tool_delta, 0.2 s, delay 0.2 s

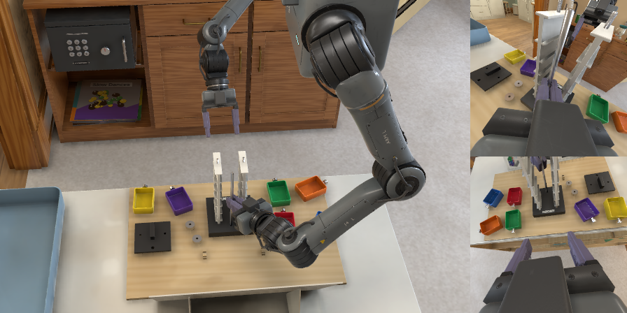R -21 1293 1358, 11 71 -70, -99 0 -16, 74. L 11 1314 1107, -54 34 77, 82 0 57, 7. Base. Camera 1449, 1 72 70, 100 -1 0

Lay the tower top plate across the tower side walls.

R500500500 L498500500500499500515
